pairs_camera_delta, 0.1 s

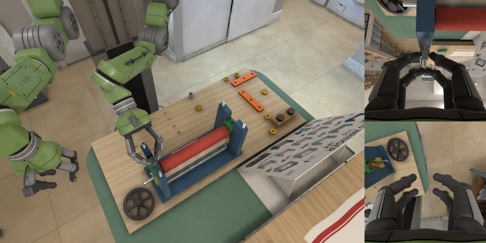R -309 137 563, 3 55 84, -94 30 -16, 33, tips 18 -25 147, 18 24 146, -18 24 147, -18 -24 146. L -84 105 621, 44 89 13, 85 -46 25, 16, tips 19 15 147, 18 -17 146, -18 -7 143, -18 6 143. Base. Camera 800, -3 -55 -83

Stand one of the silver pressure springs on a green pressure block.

R: position x=+0 y=+0 z=+0 grip=-1 thumb thumb_x=+0 thumb_y=+0 thumb_z=+0 index index_x=+0 index_y=+0 index_z=+0 middle middle_x=+0 middle_y=+0 middle_z=+0 ring ring_x=+0 ring_y=+0 ring_z=+0 | L: position x=+0 y=+5 z=+8 rotation rx=-0.1 ry=+0.3 rz=-0.2 grip=-14 thumb thumb_x=+0 thumb_y=-9 thumb_z=-3 index index_x=+0 index_y=+14 index_z=-5 middle middle_x=+0 middle_y=+3 middle_z=-1 ring ring_x=+0 ring_y=-2 ring_z=-1 | base forward=+0 left=+0 turn_left=+0.0
